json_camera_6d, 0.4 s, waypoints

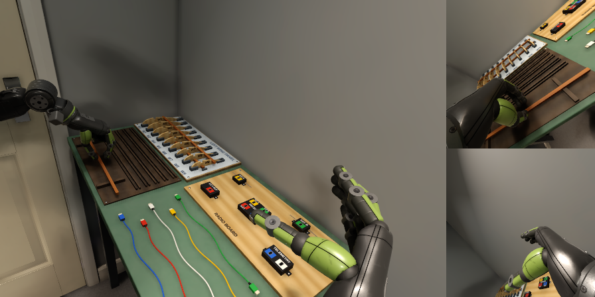R 93 57 320, -44 -53 72, 89 -37 27, 96, tips 15 -12 123, 21 106 124, 4 106 125, -13 107 122, -28 104 102. L -369 18 824, -4 87 49, -85 23 -48, 14, tips 15 -32 125, 24 -61 126, 6 -61 126, -10 -41 66, -21 -39 60. Base. Camera 484, 9 -87 -49
{"right": {"position": [0.093, 0.057, 0.320], "rotation": [-0.120, -0.765, -0.633, 0.890, -0.365, 0.272], "gripper": 0.096, "thumb": [0.015, -0.012, 0.123], "index": [0.021, 0.106, 0.124], "middle": [0.004, 0.106, 0.125], "ring": [-0.013, 0.107, 0.122], "little": [-0.028, 0.104, 0.102]}, "left": {"position": [-0.369, 0.018, 0.824], "rotation": [0.533, 0.437, -0.725, -0.845, 0.232, -0.481], "gripper": 0.014, "thumb": [0.015, -0.032, 0.125], "index": [0.024, -0.061, 0.126], "middle": [0.006, -0.061, 0.126], "ring": [-0.010, -0.041, 0.066], "little": [-0.021, -0.039, 0.060]}, "base": [0.000, 0.000, 0.000]}

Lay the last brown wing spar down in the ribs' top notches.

{"right": {"position": [0.093, 0.057, 0.320], "rotation": [-0.120, -0.765, -0.633, 0.890, -0.365, 0.272], "gripper": 0.096, "thumb": [0.015, -0.012, 0.123], "index": [0.021, 0.106, 0.124], "middle": [0.004, 0.106, 0.125], "ring": [-0.013, 0.107, 0.122], "little": [-0.028, 0.104, 0.102]}, "left": {"position": [-0.372, 0.036, 0.833], "rotation": [0.527, 0.439, -0.728, -0.849, 0.229, -0.476], "gripper": 0.014, "thumb": [0.015, -0.032, 0.125], "index": [0.024, -0.061, 0.126], "middle": [0.006, -0.061, 0.126], "ring": [-0.010, -0.041, 0.065], "little": [-0.021, -0.039, 0.059]}, "base": [0.000, 0.000, 0.000]}
